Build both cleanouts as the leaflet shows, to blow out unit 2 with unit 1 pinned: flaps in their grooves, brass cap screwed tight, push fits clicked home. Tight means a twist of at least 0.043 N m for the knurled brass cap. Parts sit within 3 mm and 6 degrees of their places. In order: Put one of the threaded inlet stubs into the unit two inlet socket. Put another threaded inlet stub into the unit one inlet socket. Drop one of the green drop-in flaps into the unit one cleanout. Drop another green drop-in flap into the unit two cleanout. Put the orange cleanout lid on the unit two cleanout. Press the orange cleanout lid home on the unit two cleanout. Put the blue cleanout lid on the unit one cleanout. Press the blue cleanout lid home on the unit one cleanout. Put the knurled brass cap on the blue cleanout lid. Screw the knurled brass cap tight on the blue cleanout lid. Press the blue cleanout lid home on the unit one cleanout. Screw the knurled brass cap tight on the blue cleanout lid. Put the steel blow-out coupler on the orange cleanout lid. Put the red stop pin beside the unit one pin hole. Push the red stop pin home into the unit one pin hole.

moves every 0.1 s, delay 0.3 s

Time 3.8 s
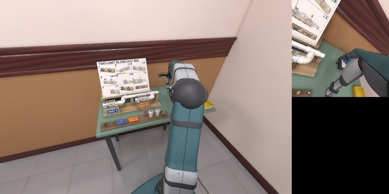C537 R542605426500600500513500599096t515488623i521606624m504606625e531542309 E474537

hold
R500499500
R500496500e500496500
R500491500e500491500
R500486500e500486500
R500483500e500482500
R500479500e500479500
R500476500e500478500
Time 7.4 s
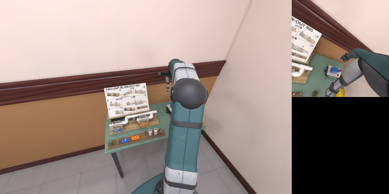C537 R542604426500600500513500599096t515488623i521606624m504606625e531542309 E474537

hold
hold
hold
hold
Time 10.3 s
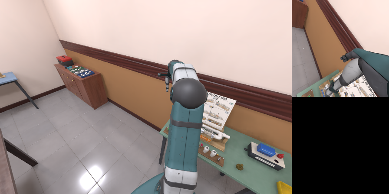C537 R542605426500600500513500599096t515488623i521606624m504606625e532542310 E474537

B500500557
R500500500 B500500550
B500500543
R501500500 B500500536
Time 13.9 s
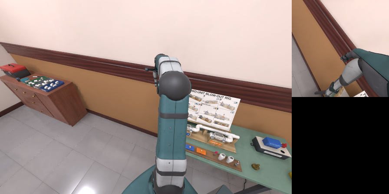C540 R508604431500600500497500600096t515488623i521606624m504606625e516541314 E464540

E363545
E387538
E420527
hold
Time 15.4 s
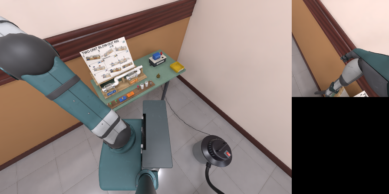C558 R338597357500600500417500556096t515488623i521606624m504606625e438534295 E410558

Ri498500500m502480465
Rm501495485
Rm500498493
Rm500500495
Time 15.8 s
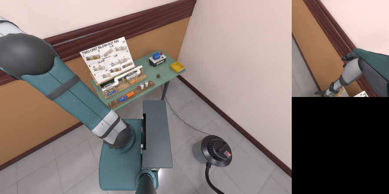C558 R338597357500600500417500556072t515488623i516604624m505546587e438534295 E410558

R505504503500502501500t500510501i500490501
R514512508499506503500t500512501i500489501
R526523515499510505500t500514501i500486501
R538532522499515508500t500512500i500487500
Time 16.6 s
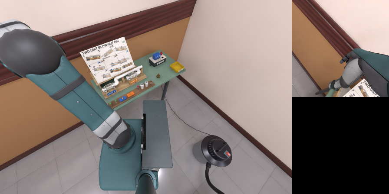C558 R350608364490600499428494569045t515505624i516586625m506544574e443532295 E410558

R551544530499520511500t500502500i500496500
R552543528500520511500t500502500
R553542526500520511500t500502500
R555542524501520512500t501515497i501485497m500500498
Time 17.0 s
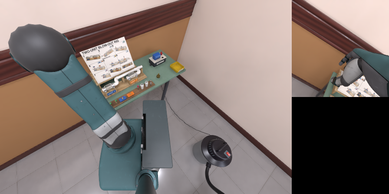C558 R369625376475597502452486587030t515516624i516578625m506544574e448530296 E410558

R557542522501520512500t500504499i500496499m500499500
R558541519502520512500t500499500i499503500m500500501
R560540515502520513500
R562538511503521513500
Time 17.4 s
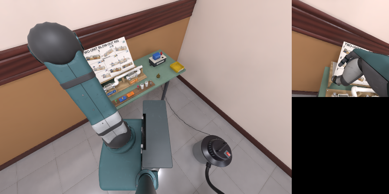C558 R390642386460591511481480596017t516524623i516568624m506544573e449533305 E410558

R563537508503521513500
R564536505504521513500
R564535502505521514500
R565534499505521514500
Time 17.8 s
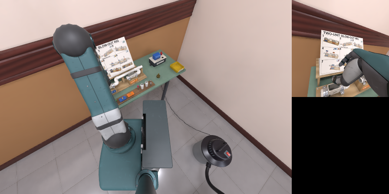C558 R413658391449582527514477596024t515520624i515574625m506544574e451540318 E410558

R566533496506521513500
R566532495507521513500
R565532494507521513500
R564531494508520513500
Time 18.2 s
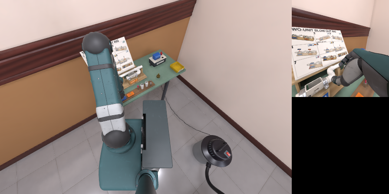C558 R439671392445569547545478586025t515520624i515575625m506544574e457553336 E410558

R558528494508518511500
R547523495506515509500
R533517497505510506500
R517509499503505503500
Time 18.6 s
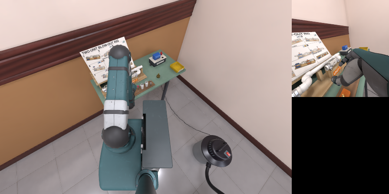C558 R464683390450553568571481567025t515520624i515575625m506544574e470574351 E410558

hold
R502500500
hold
hold
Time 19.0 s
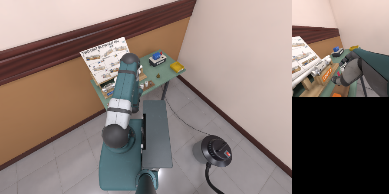C558 R475688390454545577580483557025t515520624i515575625m506544574e480587355 E410558

hold
R508508506500502502500t500502500i500499500
R517518513500505505500t500507499i500494499m500500498
R527528520499508508500t500503500i500498500m500500499
R533533524499509509500t500498501i500501501m500500501
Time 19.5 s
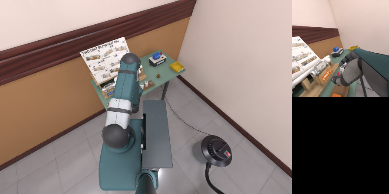C558 R475688390455545577580483557025t515520624i515575625m506544574e480587355 E410558

R533533523500509509500m500500501
R529528519500508508500t500497500
R523521514500506506500
R516514510500504503500
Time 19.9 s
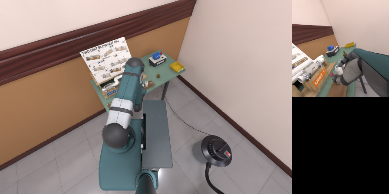C558 R485698398458541581587492549020t515523624i515573625m506544574e486595356 E410558

R509507504
R504502501499501501500
hold
R501500500500500500500
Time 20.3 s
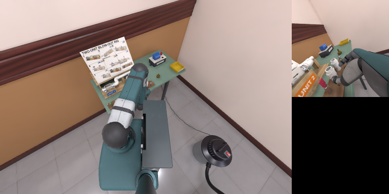C558 R494707405461536585591499542024t515520624i515574626m506544574e491604356 E410558

hold
hold
hold
R497502505500499500500
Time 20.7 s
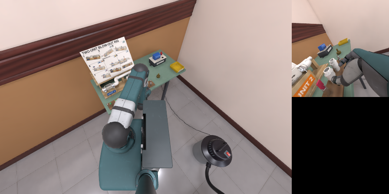C558 R495708405462537585591500541024t515520624i515574626m506544574e492604356 E410558

R494505511500498500500
R491508516500497500500
R490509519500497500500
R491507517500497500500
R493505513
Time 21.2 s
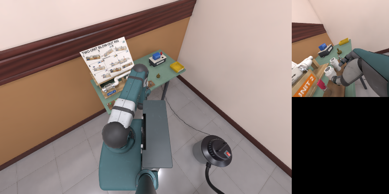C558 R494709407461537584591500542024t515520624i515574626m506544574e491605356 E410558

R496503507
hold
hold
hold
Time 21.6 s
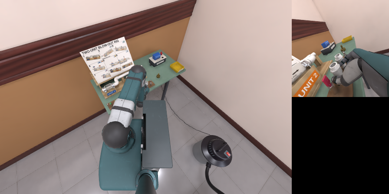C558 R490712414458536583589500546024t515520624i515574626m506544574e488608357 E410558

Rt500505500i500494499
hold
Ri500494500
Rt500504500i500496500
Rt500502500i500499500
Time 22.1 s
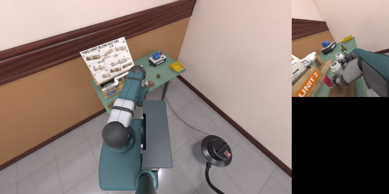C558 R490713415457537583589500546021t515522624i515572625m506544574e487608357 E410558

Rt501508498i501493498m500500498
Rt501514496i502486496m500500497
Rt501515496i502485496m500500497
Rt501515496i502484495m500500497
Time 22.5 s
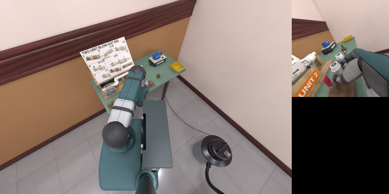C558 R490712415457537583589500546017t515524624i515569625m506544574e487608357 E410558

Ri502484496m500500497
Rm500500497
Rm500500497
hold
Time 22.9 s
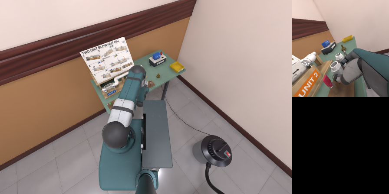C558 R490712415457537583589500546015t515526624i516568625m506544570e487608357 E410558

R500492500500500500500m500500497
R500479500
R497464501498498496500m500500497
R491451502495494489500
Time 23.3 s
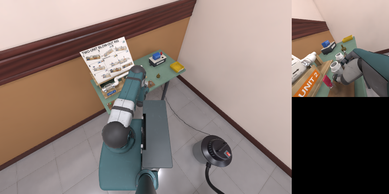C558 R490712415457537583589500546015t515526624i516568625m506544567e487608357 E410558

R485452503491490482500
R480464503489487477500m500501499
R477476504488484474500
R476482504488483473500
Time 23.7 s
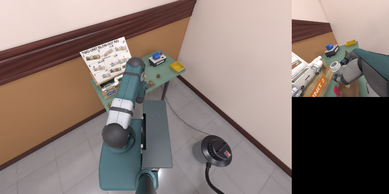C558 R488697415458545579586493550015t515526624i516568625m506544564e486593355 E410558

R476483504488482473500
R476484504489482474500
R475486505490481475500
R474488505490480475500
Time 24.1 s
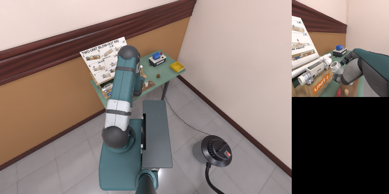C558 R479688416464572560566474570015t515526624i516568625m506545563e481574350 E410558

R472491505491479475500
R470494505492478476500
R468498505492477477500
R466500505493476477500
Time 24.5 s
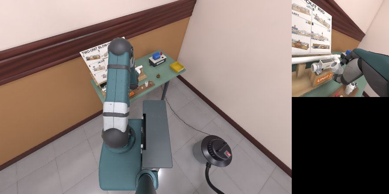C558 R470683417481589540533467589015t515526624i516568625m506545563e474563345 E410558

R465502505494476478500
R464503505494475478500
R465507505495475479500
R465513506496475479500
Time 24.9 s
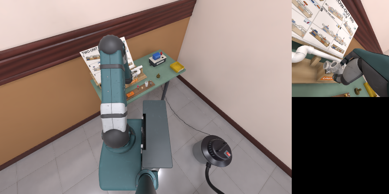C558 R458683418501596527490473596015t515526624i516568625m506545563e467559342 E410558

R470521506497479483500
R480528506498486489500
R489529505499493495500
R495523504
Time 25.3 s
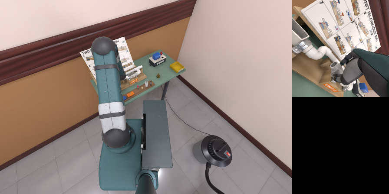C558 R445687421522594525451488586015t515526624i516568625m506545563e459561343 E410558

R497514502500499500500
R498506500
Rt503515496
R500500500
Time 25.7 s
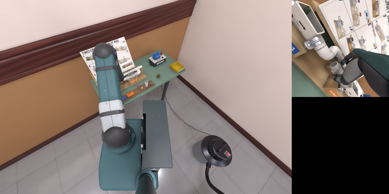C558 R442697422526593526442493581015t515526624i516568625m506545563e455570347 E410558

hold
hold
hold
R503499502501501500500
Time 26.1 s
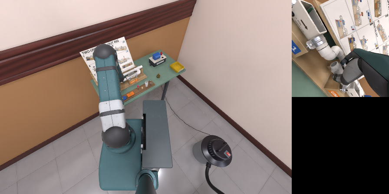C558 R441698423526593526442493581015t517526624i516568625m506545563e455571348 E410558

R507499504502501500500
R508499505t500515496
R507499505499500499500
hold
R503500501
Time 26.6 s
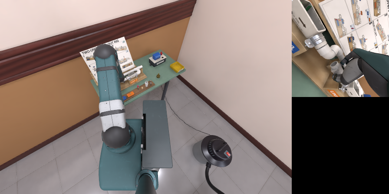C558 R443698424526593527443492582015t517526624i516568625m506545563e456572349 E410558

R501500500500500500500
hold
hold
Rt503525492i503473490m500500501
